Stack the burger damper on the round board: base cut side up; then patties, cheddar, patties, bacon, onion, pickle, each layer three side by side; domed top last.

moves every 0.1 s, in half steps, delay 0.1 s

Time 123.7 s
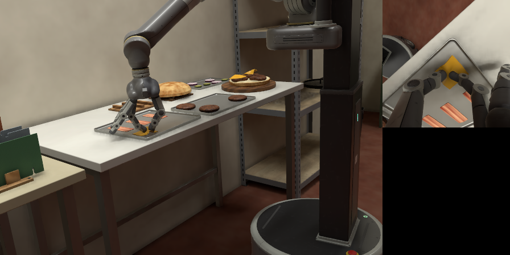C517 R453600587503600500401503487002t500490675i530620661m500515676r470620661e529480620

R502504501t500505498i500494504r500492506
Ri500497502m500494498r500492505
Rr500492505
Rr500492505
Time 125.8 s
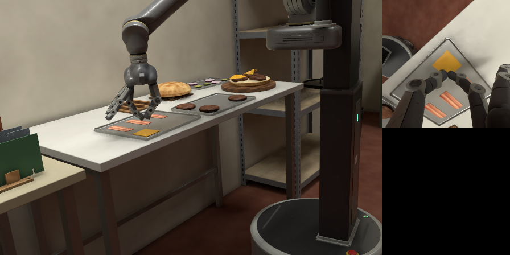C517 R451588587500600499401500488000t500491676i530621660m500512678r470624657e531471621

R507490500501498498500t500484500m500512500
R512484500502496497500t500484500i500503497m500513499
R514482499502496497500
R514484499502496497500
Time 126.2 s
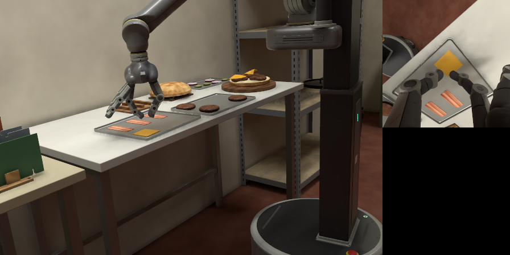C517 R452586588501600500401501487018t500479676i530625657m500520678r470624657e532470621

hold
hold
hold
hold
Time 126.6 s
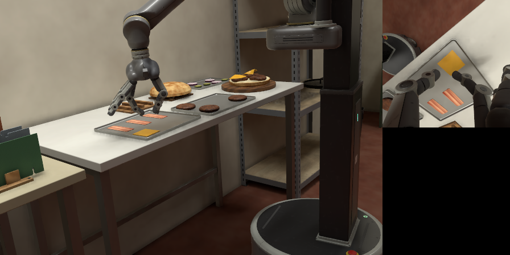C517 R454584587503600501401503485027t500473676i530625657m500524678r470624657e533468620

R502520501498498499500
R499542502
R499558502501498498500
R500562500500496500500
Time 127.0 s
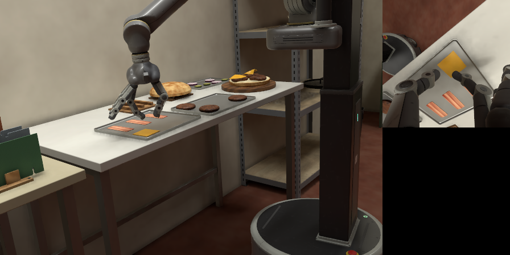C517 R454589588503600500401503484027t500473676i530625657m500524678r470624657e532472621

R502550501
R499530502
R500514500
hold
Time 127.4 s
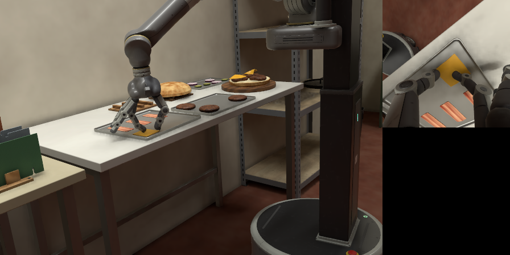C517 R454600588504600500402504482027t500473676i530625657m500524678r470624657e529479620

hold
Rt500505500m500498501
Rt500506500m500497501
hold
Rt500506499m500496500
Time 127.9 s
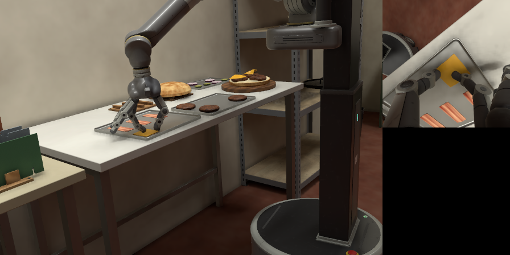C517 R454600588503600500402503482023t500476676i530625657m500523678r470624657e529479620

R504506500t500506500m500495500
Rt500505500
Rt500505500m500501500
Rt500506500m500501500
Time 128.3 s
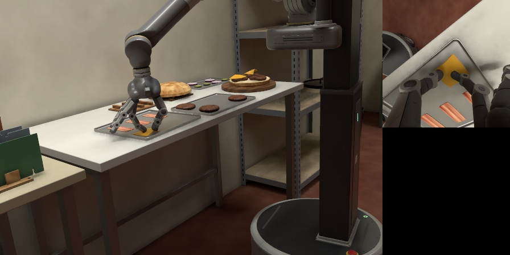C517 R454600588503600500402503482015t500482676i530625657m500520678r470624657e529479620

Rt500506500
Rt500502499m500498500
R500506500t500504498i500497503m500493498r500498502
Rt500507497i500493506m500488497r500494505
Rt500507497i500493506m500487496r500493506
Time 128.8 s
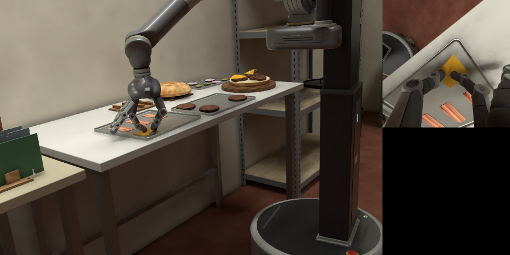C517 R454600587503600500402503482010t500486676i530624658m500519677r470623658e529479620

Ri500492506r500492506
Rt500506498i500492506r500492506
Ri500492506r500492506
R502504501i500492505m500495498r500492505
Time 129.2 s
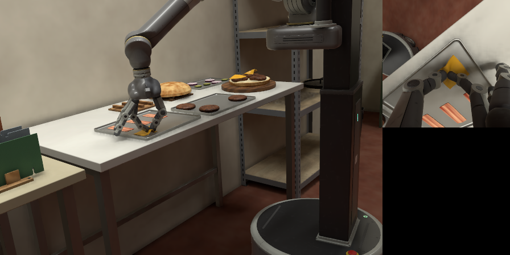C517 R454600587504600500402504482000t500490674i530613666m500512676r470614665e529479620

Ri500492505m500494498r500492505
Ri500492505r500492505
Ri500492505r500492505
Rr500492504
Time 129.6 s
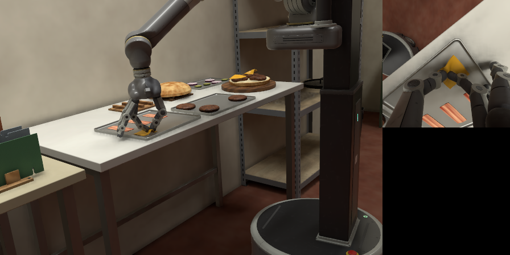C517 R454600587503600500402503482000t500490674i530604672m500512676r470604672e529479620

Rr500494503
Ri500499500r500495502
hold
R500500500i500499500
R500498500i500497501r500499501
R500494500t500505498
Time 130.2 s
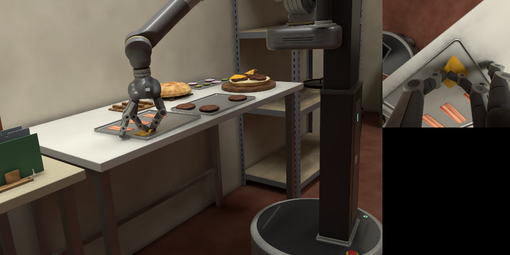C517 R454600587504600500402503482000t500490674i530599675m500512676r470595676e529479620

R499486502i500497501
R496472500501500503500r500499500
R491456499499500506500
R490436501t500504499
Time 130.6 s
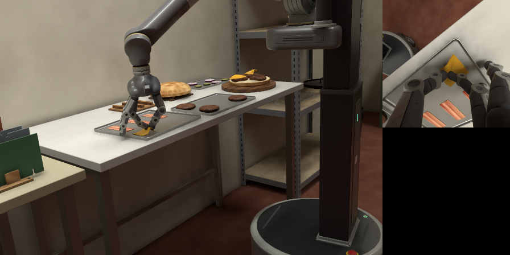C517 R454597588503600500402503482000t500492674i530595676m500511675r470595677e530477620

R492422509m500495498
R509430528t500499502i500530481m500502503r500531480
R515462527m500501503
Rt500500501m500499502
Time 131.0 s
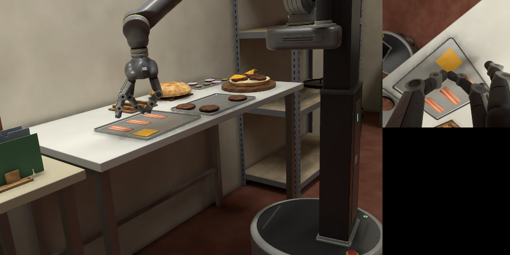C517 R453582590500600500402500482000t500491675i530603673m500512676r470602673e533465623

R503502499m500495500r500507494
Rm500494500
Rt500502499m500496498
Rt500504499i500498501m500495498r500497503
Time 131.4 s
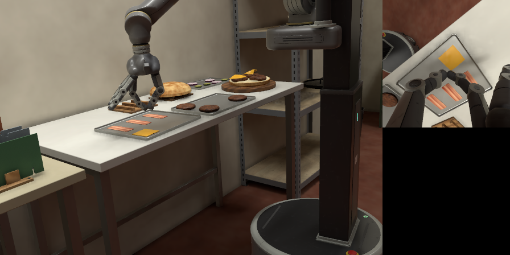C517 R454581591501600500402501482000t500490676i530624658m500511679r470624657e534463623

R500500500500508500500t500500499i500499501m500499498
R499502497500518500500t500490500m500508499r500499501
R499502495500534500500t500484500i500502498m500516500r500501498
R496502491500548500500t500481500m500517500r500502498
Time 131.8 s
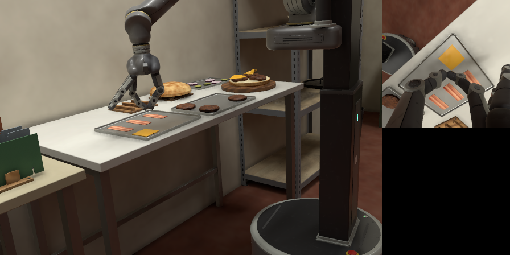C517 R454581591501600500401501489000t500489676i530624658m500512678r470622659e534463623

R494504490500556500500
R495504488500558500500i500504496m500505500
R496504491498560499500i500503497
R496504491498560499500
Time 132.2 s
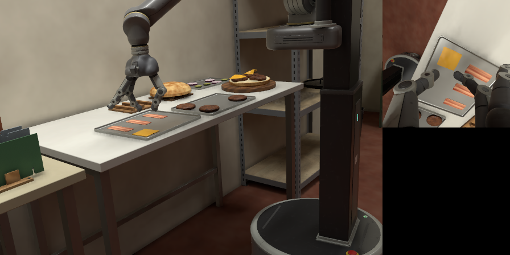C517 R453582589501600500405501530034t500471676i530621660m500528678r470624657e535466619

R494502490500558500500
R497504489500558500500i500503497
R497504489498560499500
R494502490498560499500i500503497
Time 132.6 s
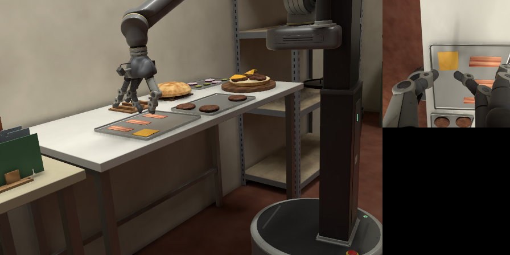C517 R452583587501600499428502569035t500470676i530620661m500528678r470624657e536469616

R495504493500558500500i500503497
R497508489500556500500i500503497
R496506491500546500500i500506494
R498504496500532500500
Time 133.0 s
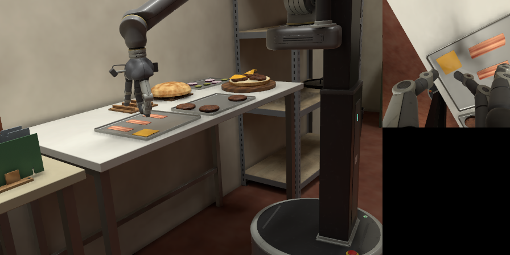C517 R451584584501600498466503594035t500470676i530618663m500528678r470624657e536473612

R499502497500518500500
hold
hold
hold
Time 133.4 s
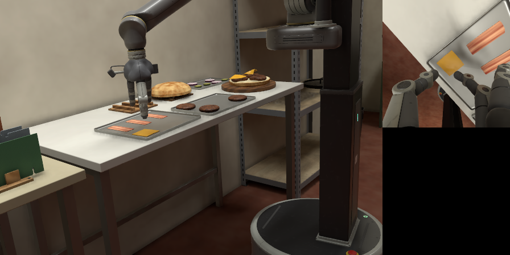C517 R451584583501600498482502598035t500470676i530619662m500528678r470624657e537475611

R501520503497500501500
R501544503497502501500
R499560502
R497562501500502500500
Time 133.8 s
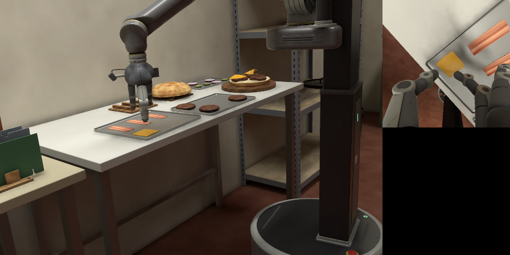C517 R451589584500600497482503598035t500470676i530619662m500528678r470624657e536477612

R499550502
R501532503
R500514500
hold
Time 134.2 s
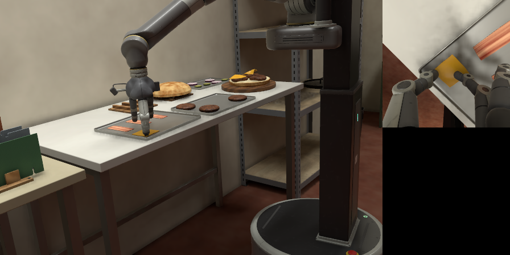C517 R450600584501600497483503598035t500470676i530619662m500528677r470624657e534484611

Rm500501501
Rt500504500m500498501
Rt500505500m500497501
Rm500496501
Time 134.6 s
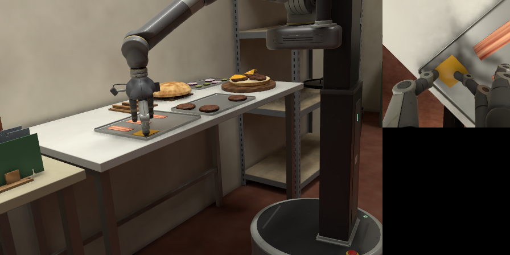C517 R450600584500600497483503599033t500471676i530619662m500527678r470624657e534484611

R501506498t500505500m500496500
Rt500505500m500495500
Rt500505500m500501500
Rt500505500m500501500
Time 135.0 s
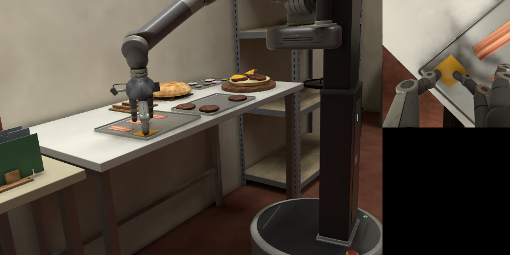C517 R450600584500600497483503599025t500477676i530619662m500525678r470624657e534484611

Rt500505500
Rt500505500m500501501
Rt500505500m500501501
Rt500505500
Rt500505500
Rt500505500
